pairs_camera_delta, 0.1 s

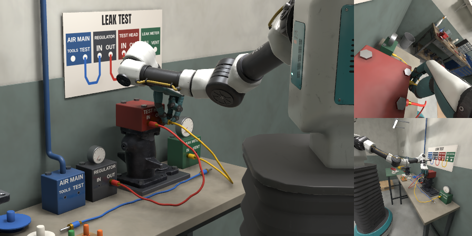R -29 4 1738, 1 98 21, 79 -13 60, 6, tips 10 36 124, 26 56 126, 6 59 127, -10 43 56, -22 42 51. Base. Camera 1411, 1 -97 -22

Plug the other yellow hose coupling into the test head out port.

position x=-3 y=-2 z=+3 rotation rx=+0.5 ry=-0.9 rz=+0.4 grip=-6 thumb thumb_x=+12 thumb_y=+45 thumb_z=-28 index index_x=-9 index_y=-27 index_z=-15 middle middle_x=-1 middle_y=-26 middle_z=-15 ring ring_x=+0 ring_y=-1 ring_z=+0 little little_x=+1 little_y=+0 little_z=+0 | base forward=+0 left=+0 turn_left=+0.0
